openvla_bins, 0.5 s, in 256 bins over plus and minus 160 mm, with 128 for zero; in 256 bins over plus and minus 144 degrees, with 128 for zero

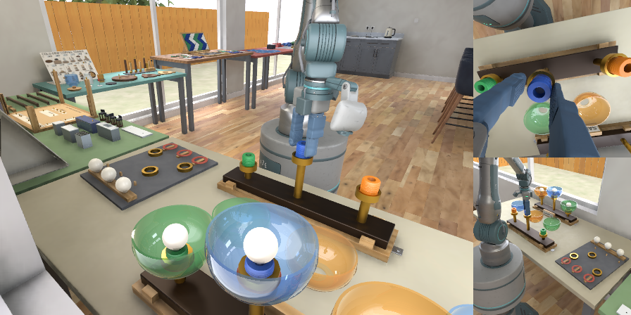R 180 -18 697, -1 90 44, 43 40 -81, 46. Base. Camera 484, 1 -90 -44

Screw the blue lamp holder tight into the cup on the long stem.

137 123 140 128 82 106 131 128 128 128
